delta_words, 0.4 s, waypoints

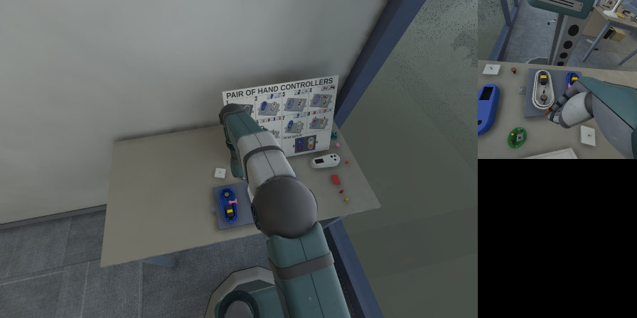R 39 685 335, 40 90 16, -34 30 -89, 0, tips 15 38 124, 16 57 125, 6 44 69. Base. Head 77 60. Camera 764, 0 87 50, 100 0 0

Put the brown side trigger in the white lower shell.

R right 13 up 2 near 67 tipnear 15 ccw 22 tipleft 10 open 1t500502499i500498499m500500500 B500500500
